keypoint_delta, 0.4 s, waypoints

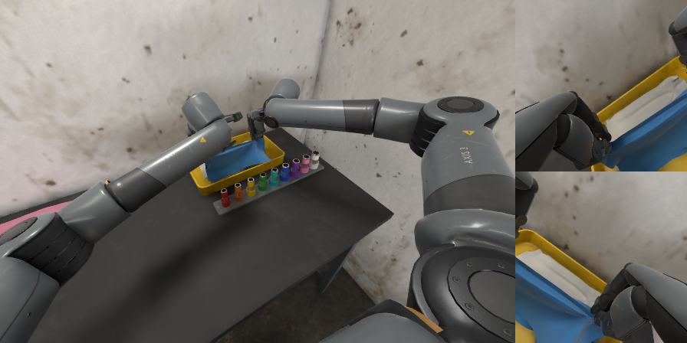R -9 406 628, -8 100 2, -52 -6 85, 0, tips 13 39 121, 23 47 124, 6 54 123, -13 47 121. L -165 396 532, 1 100 6, 53 5 -84, 0, tips 17 -36 123, 24 -49 125, 6 -44 123, -13 -48 121. Base. Camera 1314, 0 68 74, 100 0 0

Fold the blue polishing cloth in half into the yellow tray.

R484521527502499495503500495t507525488i499482490m500494497r499501500 L484527526501499496501500496t503470486i498519490m500507496r500500500 B500500500
